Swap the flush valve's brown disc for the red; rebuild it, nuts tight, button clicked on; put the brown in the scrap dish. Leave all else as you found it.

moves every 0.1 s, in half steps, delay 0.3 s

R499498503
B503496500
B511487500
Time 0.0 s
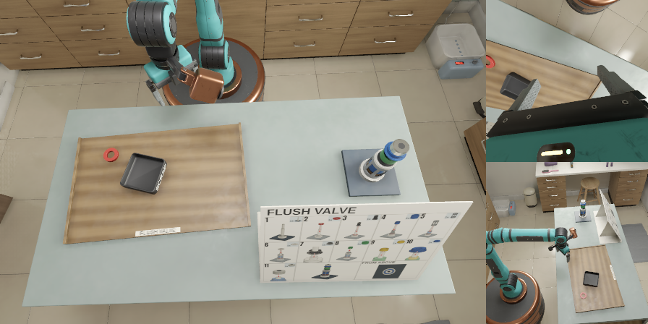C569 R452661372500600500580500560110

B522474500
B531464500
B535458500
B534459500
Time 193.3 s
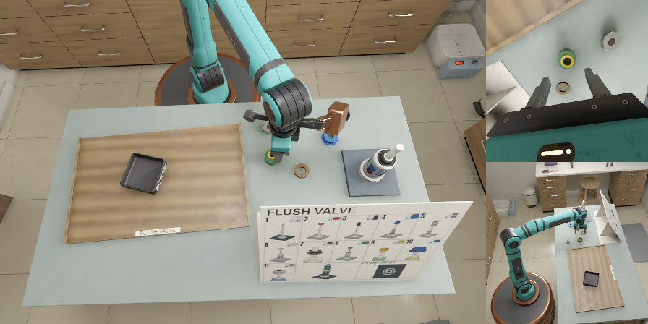C569 R520683335500600500510500599066

hold
hold
hold
hold
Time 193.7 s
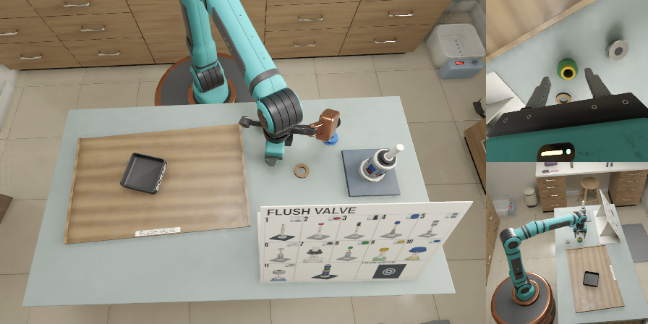C569 R519688335500600500510500599066

R501498502
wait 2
R501510502
R501524502
R501544502
R499554503
R499550503
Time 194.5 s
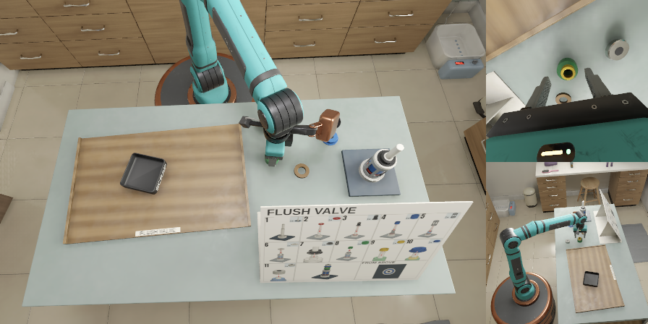C569 R519689335500600500510500599066

R499538503
hold
R499510503
hold
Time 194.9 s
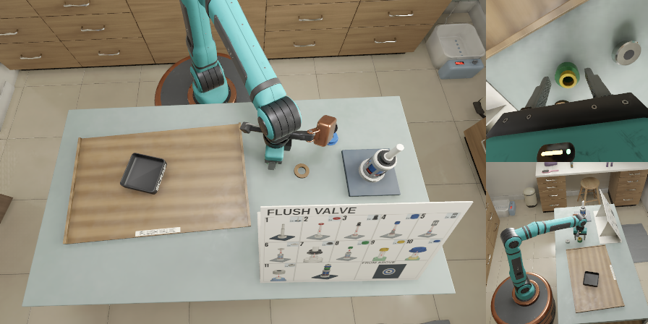C569 R519697335500600500511500599066

R499500503500500500468
hold
hold
hold
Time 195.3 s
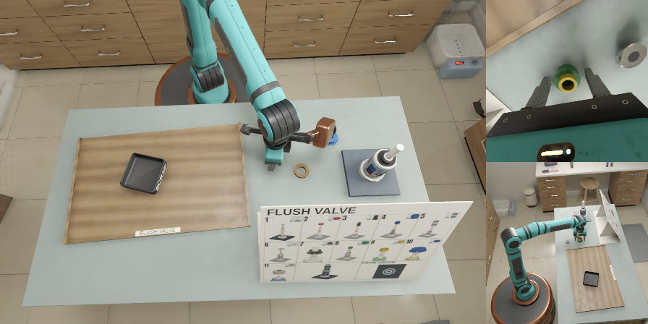C569 R519698335500600500510500599062

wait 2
R501472502
R507444500500498500500
R528404497500494500500
R556376492500490500500
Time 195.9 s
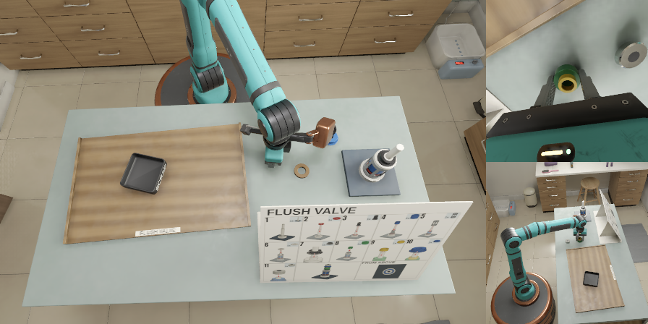C569 R519698335500600500510500599043

R589362486500486500500
R612364481500484500500
R632372479500482500500
R643382477500482500500
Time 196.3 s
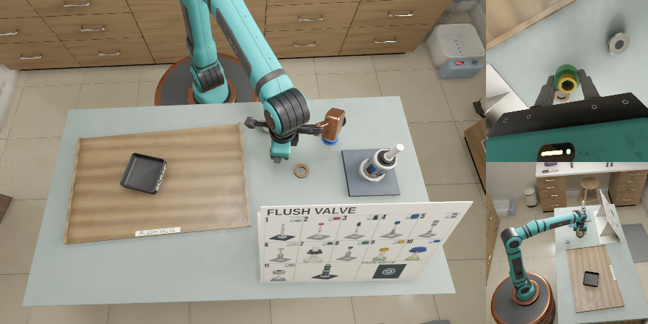C569 R526682334500600500506500600043

R650390477499482498500
R656396476499482498500
R660404476499482498500
R664410474500482500500
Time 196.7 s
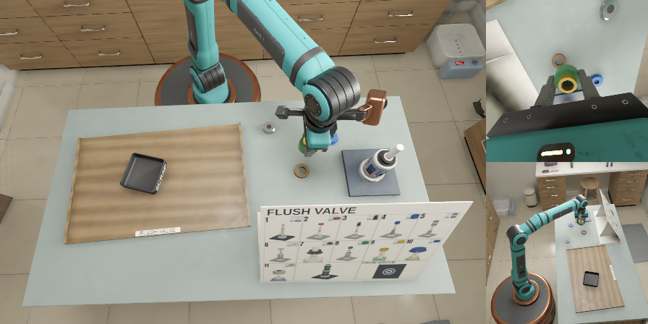C569 R546663330500600500497500600043

R667420474500482500500
R667430474500480500500
R648452478502480499500
R622478482502480499500
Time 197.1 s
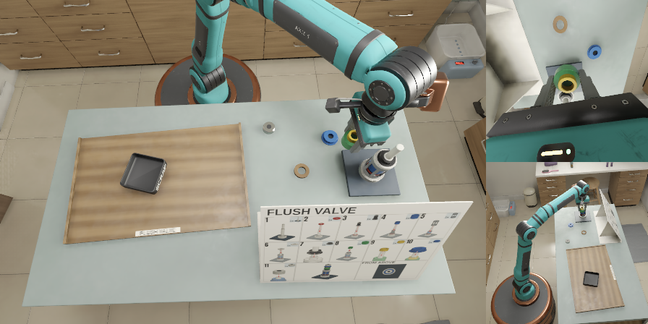C569 R571649326500600500487500599043

R580508489
R541526494499492498500
R515526498
R503516501
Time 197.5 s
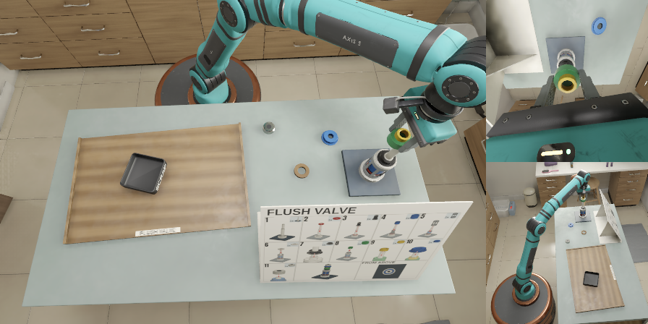C569 R592644323500600500477500597043

hold
hold
hold
R498498501
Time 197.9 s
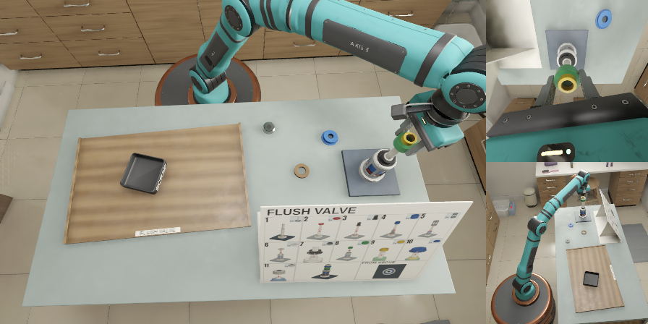C569 R594647322500600500476500597043

hold
hold
hold
hold
R496498500
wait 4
R498500501
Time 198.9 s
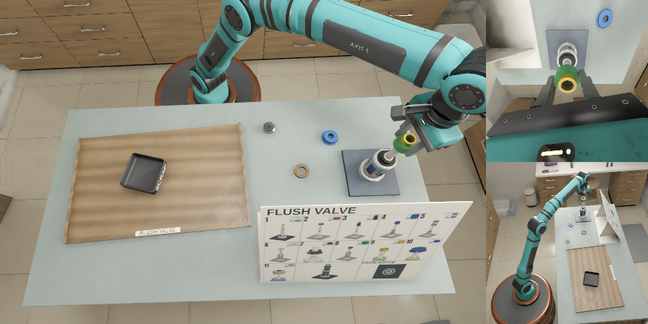C569 R594648322500600500476500597043

R498504501
R498510501
R498514501
R498520501
R498524501
R498530501
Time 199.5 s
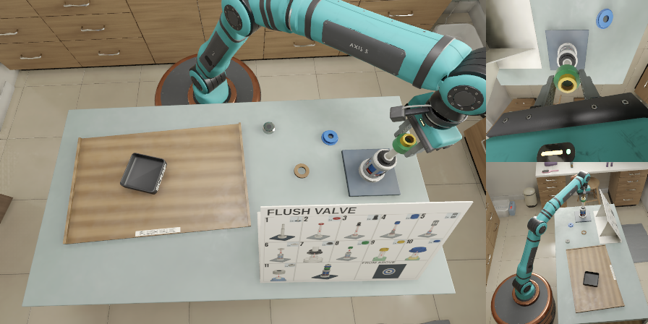C569 R594649322500600500476500597043

R498534501
R498538501
R498542501
R498548501
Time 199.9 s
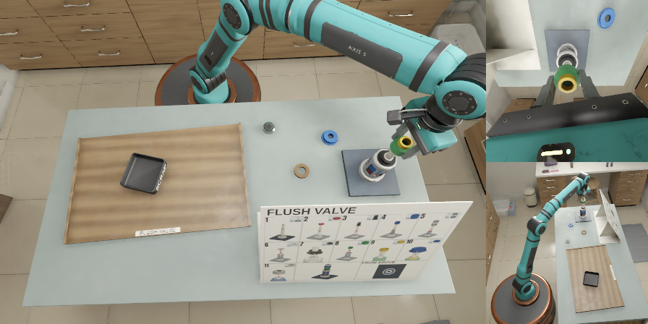C569 R594653322500600500476500597043

R498552501
R498546501
R498534501
hold
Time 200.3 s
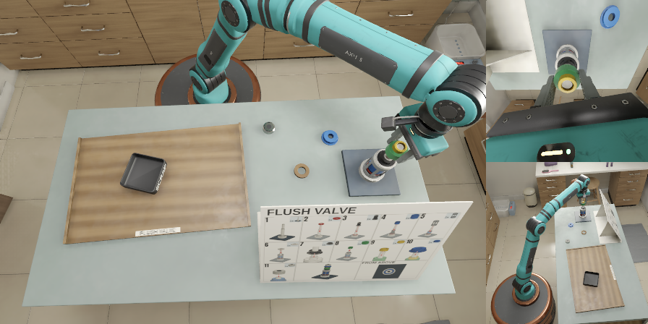C569 R594660322500600500476500597043

hold
hold
hold
R498500501500500500522
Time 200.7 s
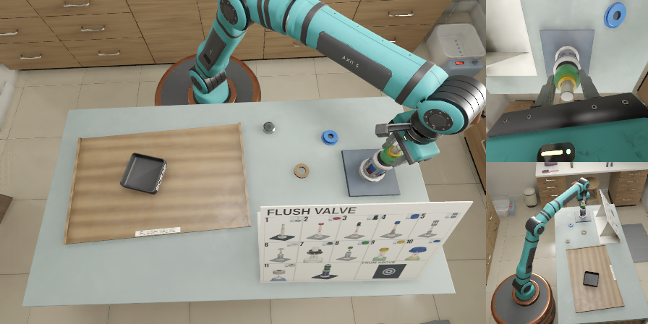C569 R594665322500600500476500597043

hold
hold
hold
R497484502
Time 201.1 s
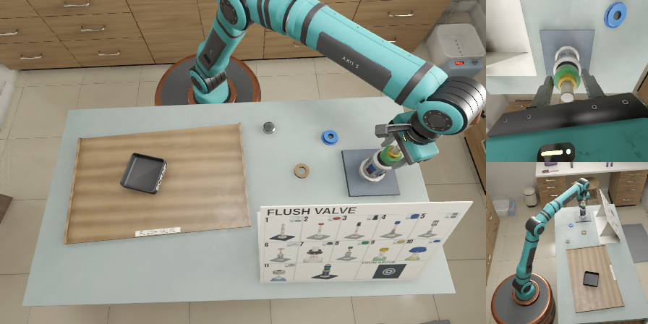C569 R594666322500600500476500597065

R497464502
R497434502
R498404501
R497398502500486500500
R495416503500460500500
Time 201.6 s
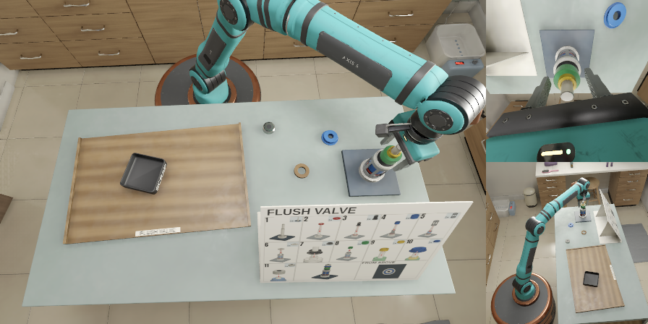C569 R594663322500600500476500597065

R489446509500426500496
R486470515500394500500
R480488521501374502500
R476500526501362502500
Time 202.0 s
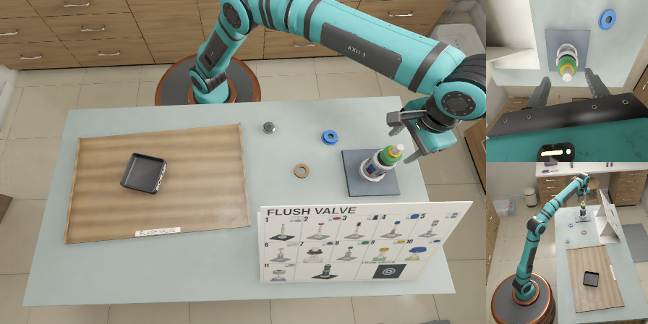C569 R594650322500600500466500594065

R472510531501358502500
R468518536500358500500
R458530546500370500500
R449544559500392500500
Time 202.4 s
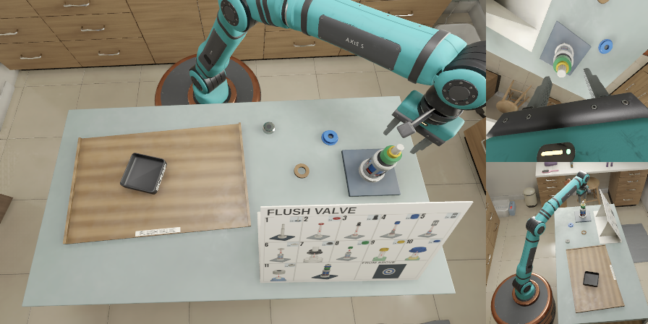C569 R591648325500600500416500554061

R438564572501422502500
R429586583
R423606589
R423622589500494500500
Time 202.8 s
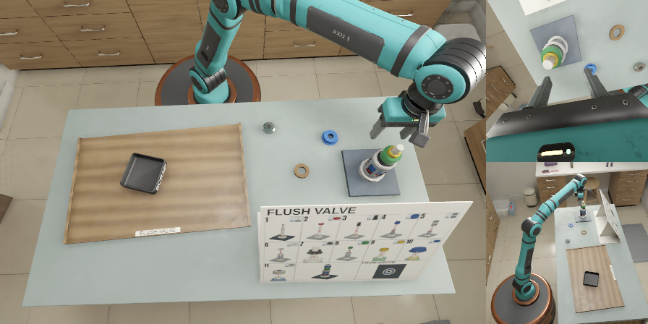C569 R585653332501600500401501489061

R429632580
R442640566
R458630546
R474606527
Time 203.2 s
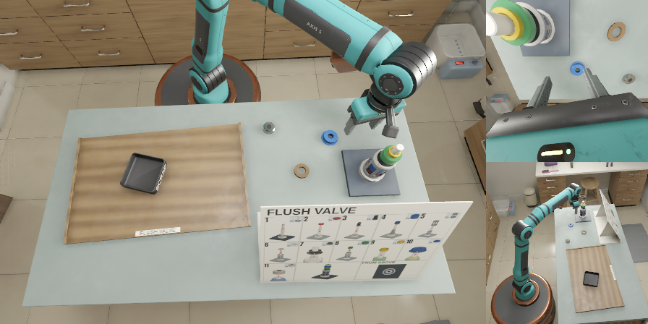C569 R574670345500600500403500476061

R486572515
hold
R498516504
hold
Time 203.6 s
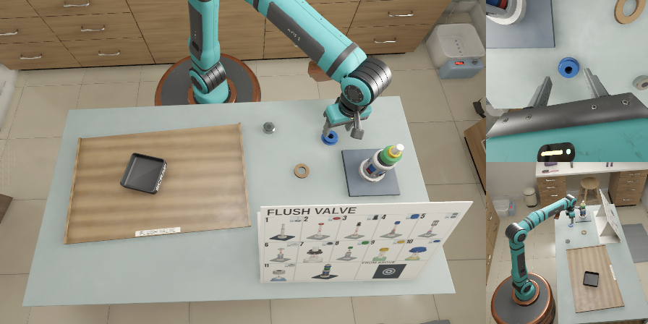C569 R568689352500600500403500476061

R498500501
hold
hold
R498510501
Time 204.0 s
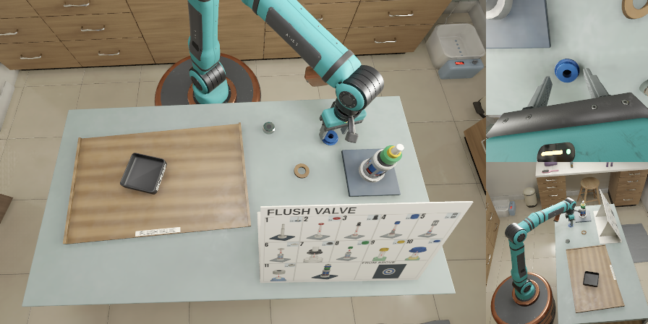C569 R567693353500600500403500476061

R498522501
R498530501
R498528501
R498518501
hold
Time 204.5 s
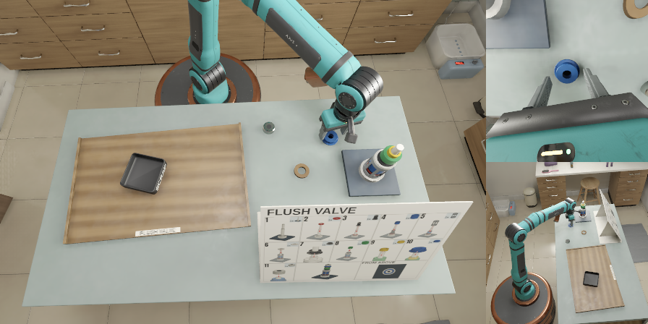C569 R567695353500600500403500476061

hold
R498500501500500500470
R498498501
hold
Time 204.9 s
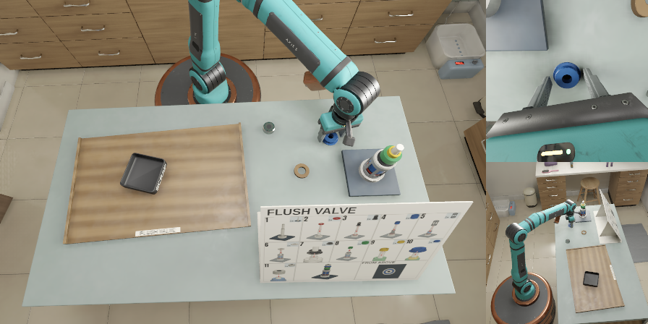C569 R567698353500600500403500476061

hold
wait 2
R498478501
R500454500
R506412491500498500500
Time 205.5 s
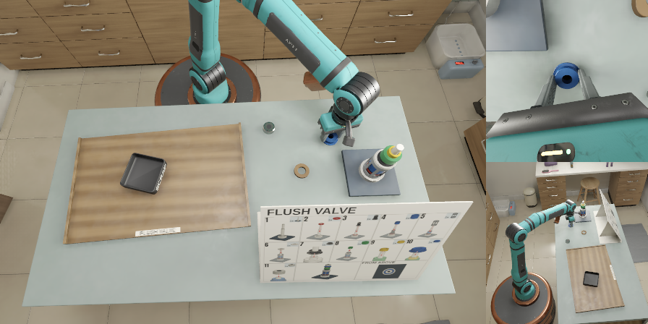C569 R567698353500600500403500476042

R516380481
R529360464500496500500
R541354452500496500500
R552356438500496500500
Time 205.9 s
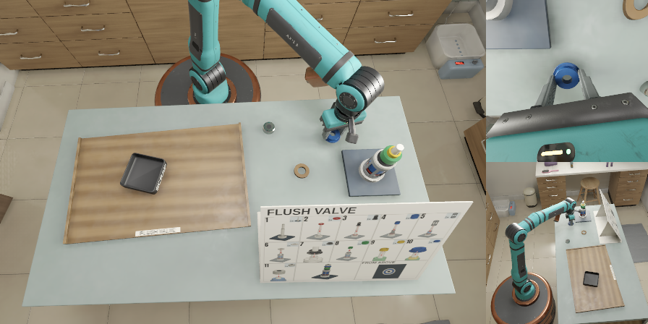C569 R568688352500600500403500475042

R559358432500496500500
R566366423498496501500
R571372417497494499500
R576382412497494499500
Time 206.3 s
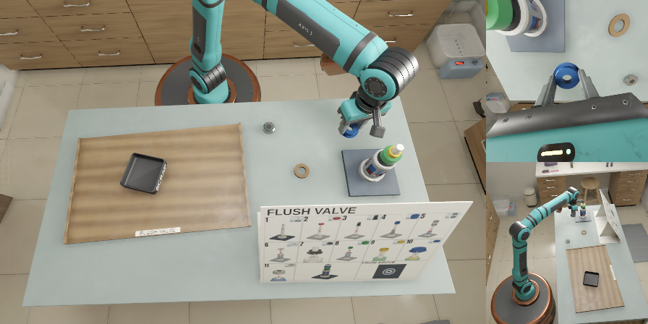C569 R575666343500600501404500474042

R577396411499494498500
R566432423500494500500
R551470441
R529504464
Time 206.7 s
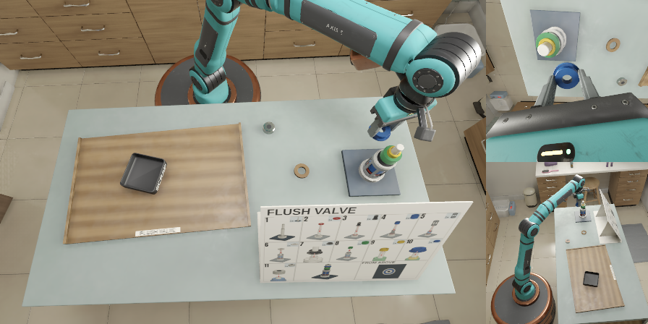C569 R587648330500600500404500471042

R513522483499498498500
R503522493
hold
R500506500
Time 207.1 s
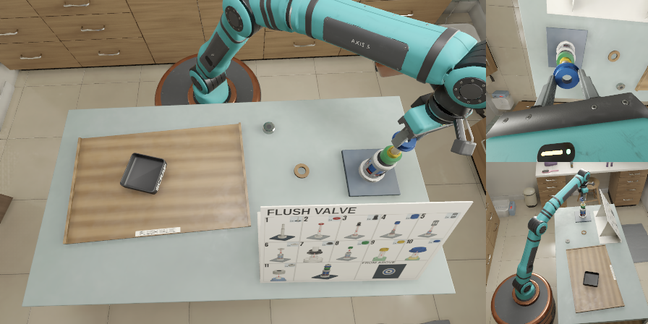C569 R593645322500600500405500469042

hold
hold
hold
hold
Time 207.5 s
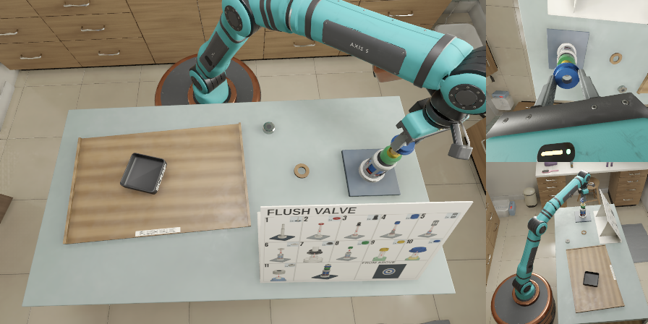C569 R594647322500600500405500468042

R498500501
R500504500
R500508500
R498512501
R498514501
R497518502
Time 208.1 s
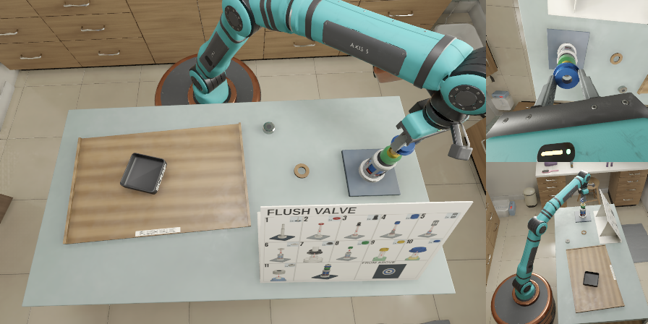C569 R594648322500600500405500468042

R498522501
R498526501
R498524501
R498520501
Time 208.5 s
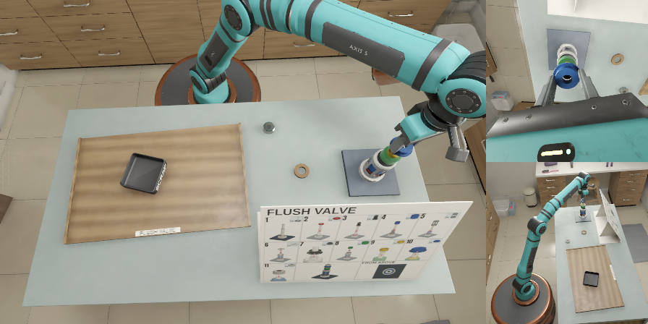C569 R594651322500600500405500468042

R498512501
hold
hold
hold
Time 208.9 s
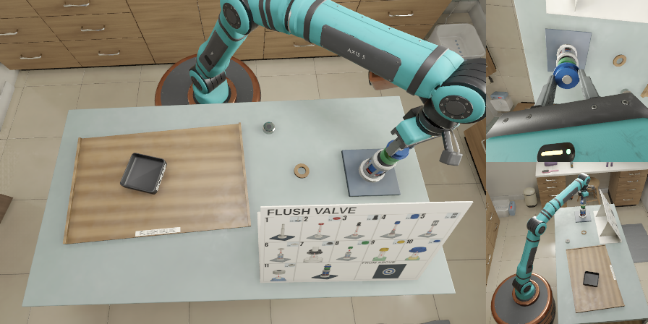C569 R594655322500600500405500468042

R498502501500544500500
R498500501500586500500
R498500501500624500500
R498500501500638500500
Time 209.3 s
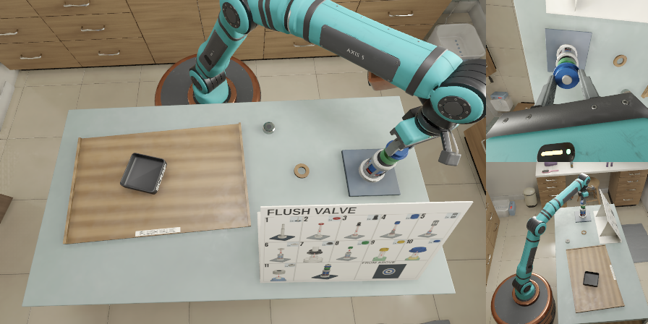C569 R594655322500600500404500471042

R498500501500644500500
R498500501500644500500
R498500501500646500500
R498500501500646500500
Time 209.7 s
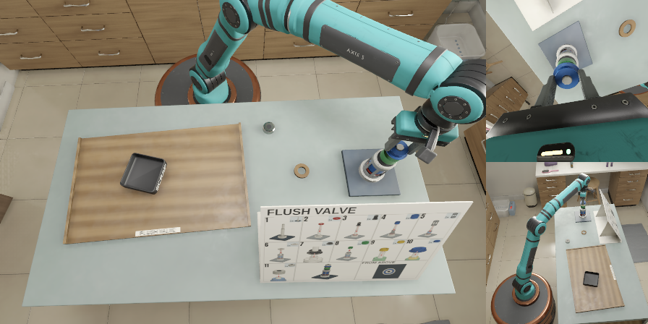C569 R594655322500600500407500538042

R498500501500646500500
R498500501500646500500
R498500501500646500500
R498500501500646500500
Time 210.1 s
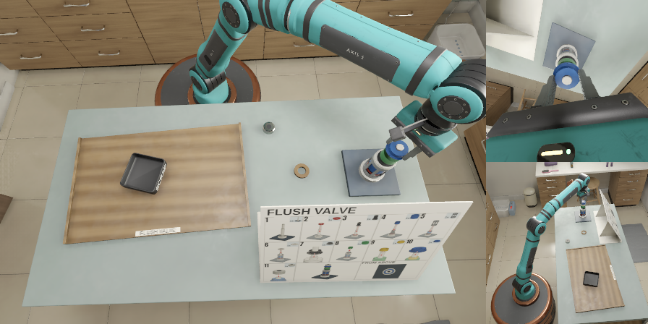C569 R594655322500600500460500592042

R500500500500646500500
R500500500500640500500
R500500500499604498500
hold
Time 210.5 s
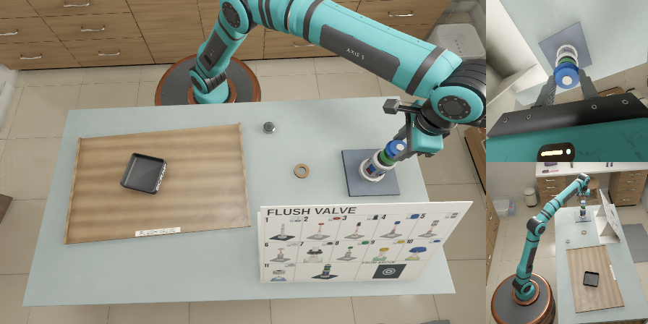C569 R594655322500600500536500593042

R500498500497526499500
hold
hold
hold
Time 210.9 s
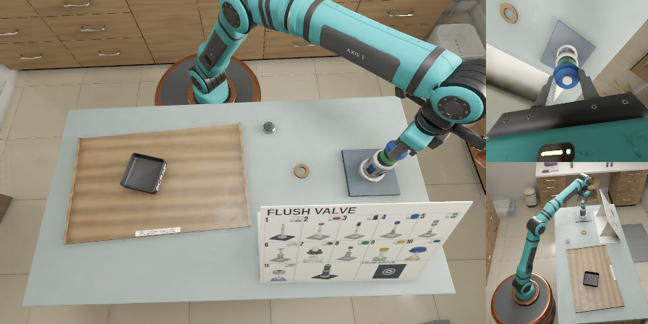C569 R594655322500600500572500569042

R500498500500456500517
R500498500500408500500
R500498500500368500500
R497496502499352498500
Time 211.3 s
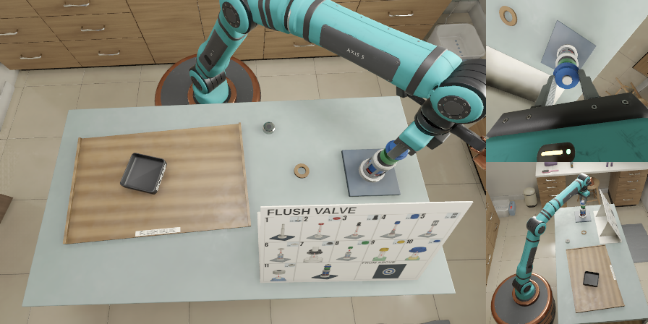C569 R594655322500600500571500571044

R497494502500348500500
R496496500500346500500
R497498499500346500500
R498498501502344499500
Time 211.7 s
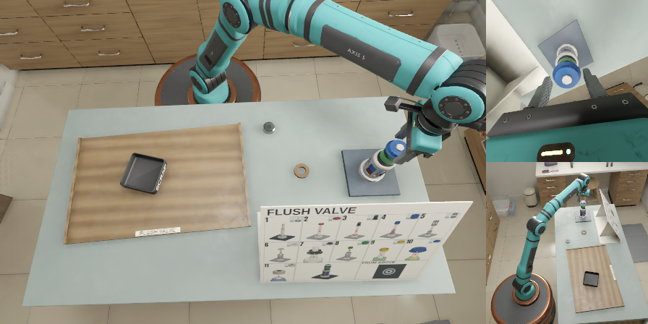C569 R594655322500600499506501600059

R498496501503344501500
R498496501501344502500
R498498501501346502500
R497498502500346500500
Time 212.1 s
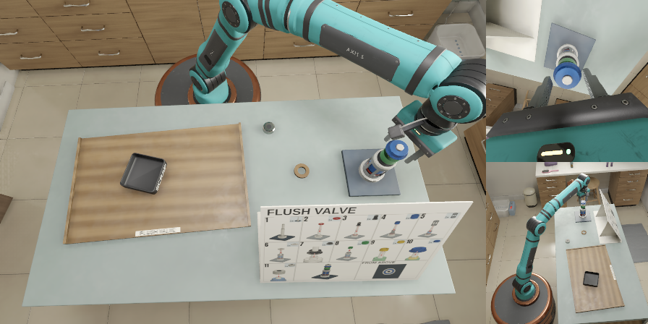C569 R594655322500600500430501572059

R497498502500346500500
R498498501500352500500
R498498501501390502500
R498498501499444503472
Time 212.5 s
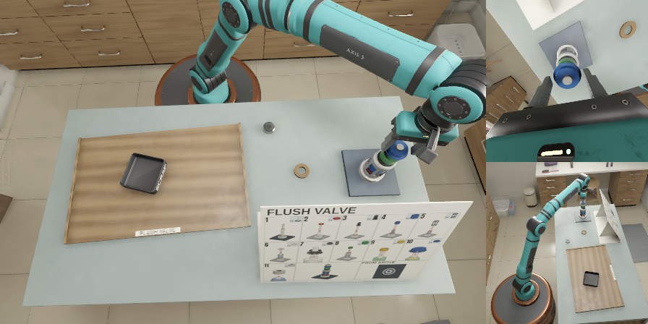C569 R594655322501600500400501497059

R498498501499520503500
R497496502498584501500
R497496502500626500500
R498496501500646500500
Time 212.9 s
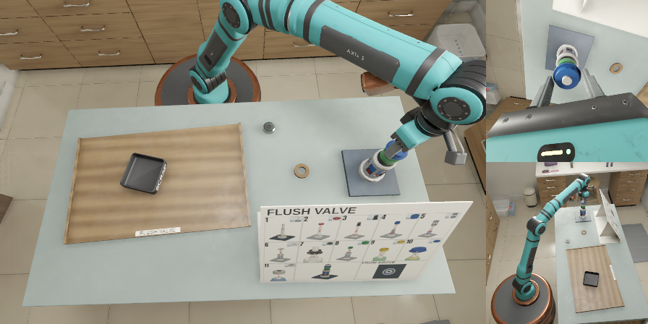C569 R594655322500600500410500456042

R498496501500652500500
R498496501500654500500
R499496503500654500500
R499496503500656500500
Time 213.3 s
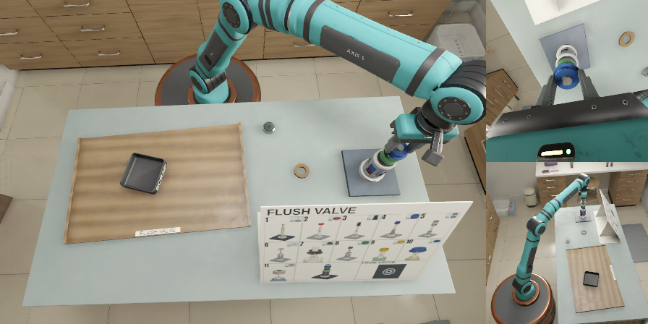C569 R594655322500600500403500525042

R499496503500656500500
R498496501500656500500
R500496500498654501500
R500496500498654501500
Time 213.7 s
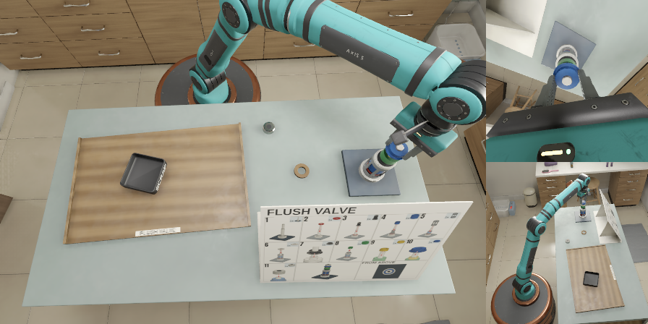C569 R593655322500600500453500588042

R500496500498654501500
R500496500499648498500
R500496500499610498500
hold
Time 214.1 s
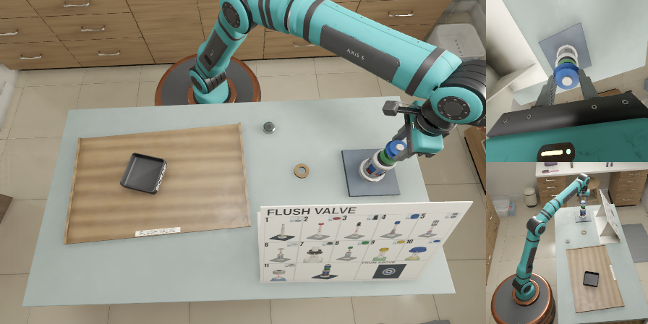C569 R593655322499600500533500594042

R500496500497528499500
hold
hold
hold
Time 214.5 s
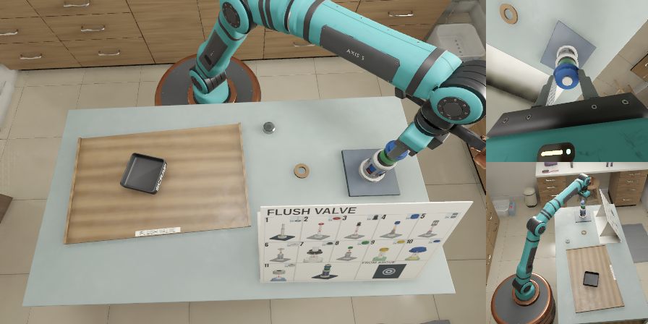C569 R593655322500600501572500569042

hold
R499496498499452498518
R499496498499406498500
R500496500499366498500
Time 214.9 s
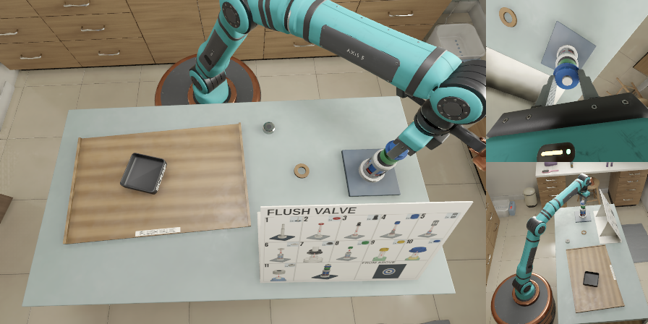C569 R594655322500600500574500568042

R498498501500352500500
R497496502500346500500
R497498502500346500500
R498498501500344500500
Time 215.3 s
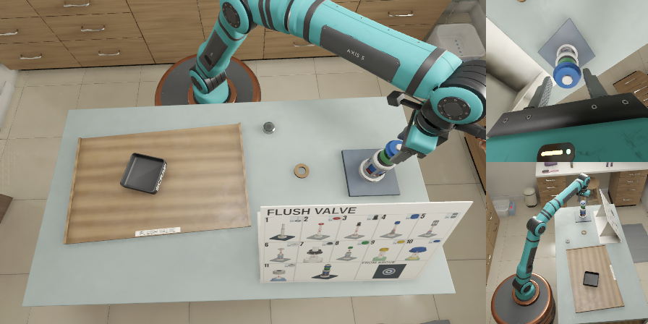C569 R594655322500600500526500597060

R498498501500346500500
R498498501500346500500
R498498501501346502500
R498496501501344502500
